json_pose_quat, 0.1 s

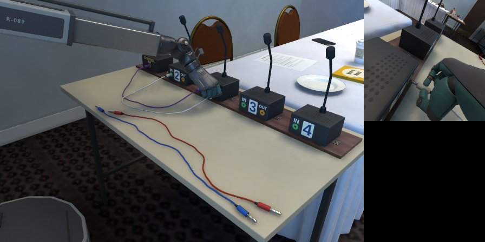R 866 -58 32, 22 9 -97, 37 -93 0, 0, tips 18 37 105, 20 57 104, 7 33 70, -8 29 64, -17 31 56. Base. Camera 354 -1045 549, 32 81 -49, 93 -37 -1
{"arm": {"position": [0.866, -0.058, 0.032], "rotation": [0.021, -0.975, -0.186, -0.118], "gripper": 0.000, "thumb": [0.018, 0.037, 0.105], "index": [0.020, 0.057, 0.104], "middle": [0.007, 0.033, 0.070], "ring": [-0.008, 0.029, 0.064], "little": [-0.017, 0.031, 0.056]}, "base": [0.000, 0.000, 0.000]}

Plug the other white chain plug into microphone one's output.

{"arm": {"rotation": [0.021, -0.975, -0.188, -0.118], "gripper": 0.001, "thumb": [0.020, 0.056, 0.088], "index": [0.022, 0.040, 0.092], "ring": [-0.009, 0.029, 0.063], "little": [-0.016, 0.031, 0.057]}}
